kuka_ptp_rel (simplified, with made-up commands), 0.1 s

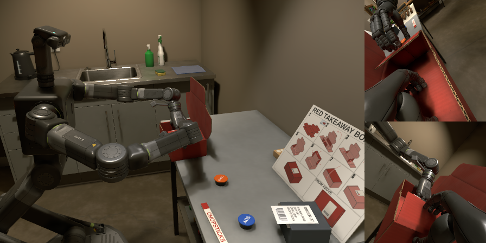R joints 80 43 -73 73 140 -60 -73, 563 -122 945, 6 50 -86, 9 86 51, 62, tips 15 9 124, 21 86 125, 4 86 125, -12 86 121, -28 88 109. L joints 76 24 -68 73 92 -68 -38, 560 33 867, 0 -1 -100, -18 98 -1, 63, tips 15 -7 124, 20 -85 125, 4 -84 124, -13 -85 121, -27 -88 109. Torso joints 239. Base. Camera 357 -1253 1530, 16 90 -40, 98 -19 -3

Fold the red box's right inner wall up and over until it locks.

R: PTP_REL {A1 1.14, A2 -0.92, A3 -0.98, A4 -0.90, A5 -1.55, A6 -1.49, A7 0.41}
R: GRIP(59.0)
R: SET_thumb({thumb_x -0.2, thumb_y 3.3, thumb_z 0.0})
R: SET_index({index_x -0.1, index_y -2.6, index_z -0.1})
R: SET_middle({middle_x -0.2, middle_y -1.1, middle_z -0.2})
R: SET_ring({ring_x 0.0, ring_y -1.9, ring_z 0.0})
R: SET_little({little_x 0.0, little_y -1.4, little_z 0.0})
L: PTP_REL {A1 0.43, A2 -0.01, A3 0.31, A4 0.25, A5 -0.01, A6 -0.30, A7 0.42}
L: GRIP(60.5)
